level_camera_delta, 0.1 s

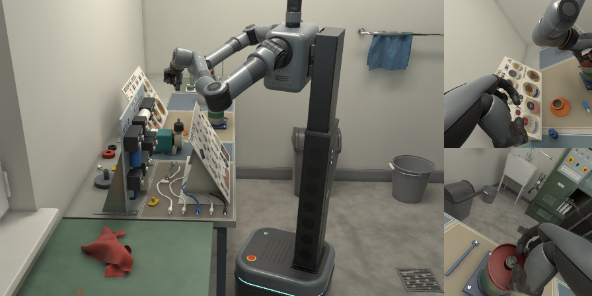R -16 818 2382, -2 99 14, 100 3 -4, 9, tips 17 28 108, 26 64 109, 6 43 75, -13 40 67. L -205 665 2129, -7 99 13, 45 15 -88, 11, tips 17 -27 108, 26 -66 110, 6 -43 75, -13 -40 66. Base. Camera 949, 1 41 91, 100 -1 0

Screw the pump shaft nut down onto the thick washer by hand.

R503500502500468499501t500500500i500500500m500500500r500500500 L500499500500500500501t500500500i500500500m500500500r500500499 B500500500
